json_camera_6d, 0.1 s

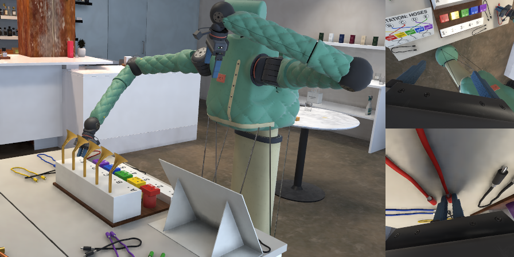R -615 171 2274, -25 91 -32, 94 14 -32, 12. L 70 -233 1592, -16 82 55, -21 -58 79, 110. Base. Camera 780, 6 -97 -25
{"right": {"position": [-0.615, 0.171, 2.274], "rotation": [0.249, 0.382, 0.890, 0.936, 0.142, -0.323], "gripper": 0.012}, "left": {"position": [0.070, -0.233, 1.592], "rotation": [-0.964, -0.014, -0.266, -0.210, -0.576, 0.790], "gripper": 0.110}, "base": [0.000, 0.000, 0.000]}

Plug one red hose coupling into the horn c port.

{"right": {"position": [-0.615, 0.168, 2.274], "rotation": [0.249, 0.382, 0.890, 0.935, 0.143, -0.323], "gripper": 0.000}, "left": {"position": [0.069, -0.232, 1.592], "rotation": [-0.964, -0.014, -0.266, -0.210, -0.576, 0.790], "gripper": 0.110}, "base": [0.000, 0.000, 0.000]}
